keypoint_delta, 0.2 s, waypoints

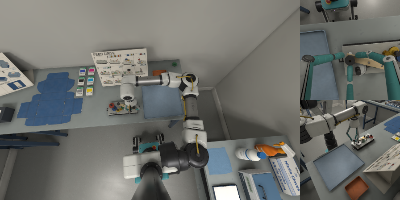R -128 909 284, 0 100 0, -86 0 51, 32, tips 0 -23 199, 19 11 199, -19 11 199. Base. Camera 1789, 0 93 36, 100 0 0

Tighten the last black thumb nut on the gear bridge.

R500500500511499517489499483t500500500i500500500m500500500 B500500500
